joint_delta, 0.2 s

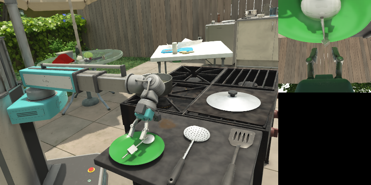R joints 34 88 125 -45 -94 -86, 539 -490 824, -45 -55 -70, 77 -64 0, 36. Torso joints 462. Camera 541 -1125 1219, 3 94 -35, 99 -8 -11

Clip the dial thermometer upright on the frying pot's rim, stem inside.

R500500500501500500500 T472
